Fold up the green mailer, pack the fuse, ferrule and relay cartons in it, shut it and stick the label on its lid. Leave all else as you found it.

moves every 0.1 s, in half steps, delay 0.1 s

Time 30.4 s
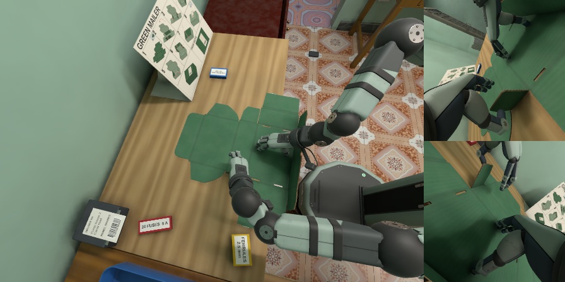C566 R543676314497600501404497528080t513490602i518589604m504591605r490590602e604592351 L507663293470595513478506403067t511490591i517411604m503410605r490410602e577610243

hold
hold
hold
Rm501491502
Rm501490502 L500502500
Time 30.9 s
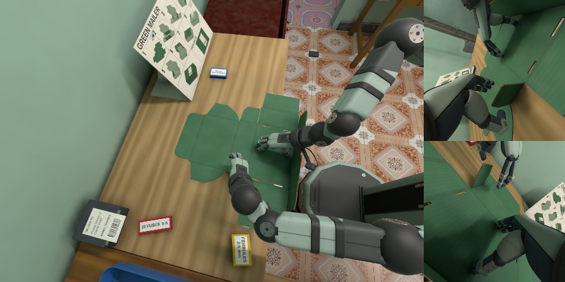C566 R543676314497600501404497528080t513490602i518589604m503591605r490590602e604592351 L506663292467594510473500404067t511490591i517411604m503410605r490410602e577610243

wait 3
Rm502489502
hold
hold
Rt500505501
Lt503496503i501501500m500509500r500507500
Lt505484502i501507502m500513500r499509501
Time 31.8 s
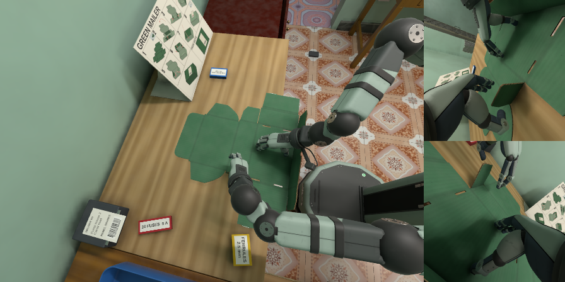C566 R543676314497600501404497528080t513489602i518589604m504591605r490590602e604592351 L506663292467594510473501404065t511489591i518411604m503412605r490411602e577610243

Rm501489502 Lt504485502i501519504r499509501
Rm501488502 Lt502490502i501519503m500506500r500508500
Lt500498504i500519501
Rm501488503 Lt499502505i499517499
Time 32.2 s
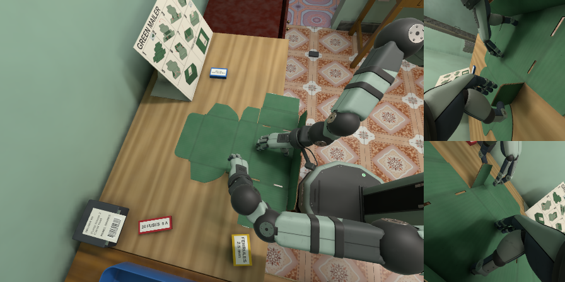C566 R543677314497600501404497528080t513489602i518589604m504591605r490590602e604592351 L506663292467594510474501404035t515475596i519432608m504423605r489423603e577610243

Lt498505506i499514498
Lt498506506i499511498
Lt499506505
Rm501487502 Lt499505503
